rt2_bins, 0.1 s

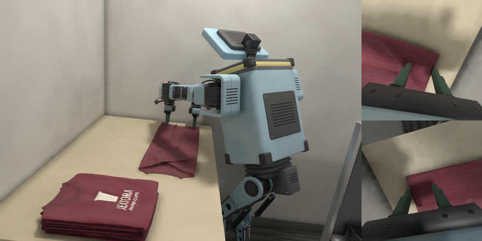R 513 -55 38, 0 0 -100, -75 66 0, 50. L 633 81 40, 1 0 -100, 76 -65 1, 50. Base. Camera -764 1086 617, 74 -59 -31, -60 -80 9

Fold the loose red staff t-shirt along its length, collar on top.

0 128 128 123 128 128 128 139 128 128 124 128 128 128 138 128 128 128
